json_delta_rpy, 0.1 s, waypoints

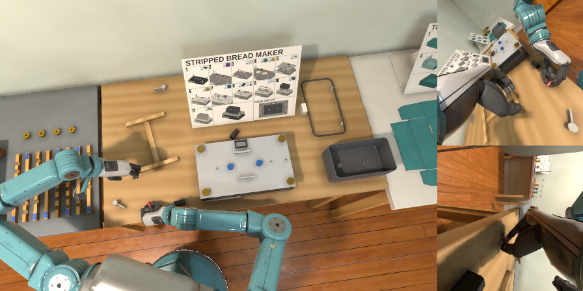R 357 165 15, 51 49 -71, -69 72 0, 2, tips 15 35 124, 16 61 125, 7 44 67. L 420 243 143, 0 0 -100, -49 87 0, 35, tips 15 -22 124, 24 -72 125, 6 -72 125. Base. Camera 268 -124 1195, 31 8 -95, 26 -97 0

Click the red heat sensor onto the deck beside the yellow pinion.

{"right": {"position": {"x": -8.5, "y": -8.2, "z": 4.4}, "rotation": {"roll": 0.0, "pitch": -0.1, "yaw": 0.0}, "grip": 0.00, "thumb": {"thumb_x": 1.4, "thumb_y": 11.6, "thumb_z": -3.8}, "index": {"index_x": 1.8, "index_y": -11.7, "index_z": -3.8}, "middle": {"middle_x": 0.0, "middle_y": 0.0, "middle_z": -1.6}}, "left": {"position": {"x": -0.1, "y": -0.3, "z": -0.1}, "rotation": {"roll": -0.2, "pitch": 0.2, "yaw": -0.8}, "thumb": {"thumb_x": 0.6, "thumb_y": 0.4, "thumb_z": 0.0}, "index": {"index_x": 1.7, "index_y": 0.4, "index_z": 1.2}, "middle": {"middle_x": 0.5, "middle_y": -0.1, "middle_z": 0.0}}, "base": {"forward": -0.1, "left": -0.2, "turn_left": 0.0}}
